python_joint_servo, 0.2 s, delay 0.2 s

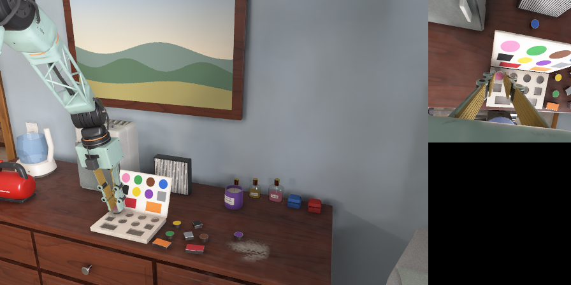R joints -15 47 90 -13 38 25, 910 186 54, 14 -10 -99, -1 -99 10, 26. Torso joints 149. Camera 13 -477 660, 89 30 -33, 32 -95 1
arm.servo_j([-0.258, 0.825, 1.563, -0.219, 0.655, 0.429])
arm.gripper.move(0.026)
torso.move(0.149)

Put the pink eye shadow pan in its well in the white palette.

arm.servo_j([-0.241, 0.845, 1.524, -0.130, 0.709, 0.339])
arm.gripper.move(0.019)
